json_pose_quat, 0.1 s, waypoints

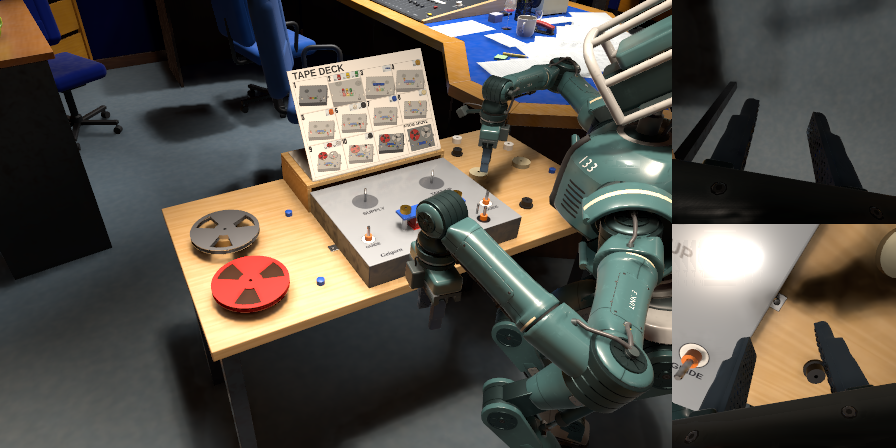R 324 -259 129, -1 0 -100, -1 -100 0, 50. L 350 399 179, 0 0 -100, -55 83 0, 41. Base. Camera 274 1056 838, 28 -76 -59, -94 -34 -2
{"right": {"position": [0.324, -0.259, 0.129], "rotation": [0.002, -1.000, 0.003, 0.003], "gripper": 0.050}, "left": {"position": [0.350, 0.399, 0.179], "rotation": [0.001, -0.288, 0.958, -0.001], "gripper": 0.041}, "base": [0.000, 0.000, 0.000]}

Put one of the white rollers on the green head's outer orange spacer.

{"right": {"position": [0.326, -0.313, 0.119], "rotation": [-0.001, -1.000, -0.001, 0.003]}, "left": {"rotation": [0.001, -0.288, 0.958, 0.000]}}
